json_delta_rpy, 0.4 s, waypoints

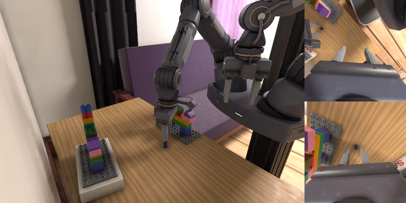R 495 46 60, 0 -1 -100, 66 75 -1, 33. L 322 180 235, 0 0 -100, -85 53 0, 59. Base. Camera 721 558 455, -29 -86 -42, -95 32 -1

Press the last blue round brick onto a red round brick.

{"right": {"position": {"x": 0.0, "y": -0.6, "z": -5.7}, "rotation": {"roll": 0.5, "pitch": -0.3, "yaw": 0.0}}, "left": {"position": {"x": 0.1, "y": 0.0, "z": -0.1}}}
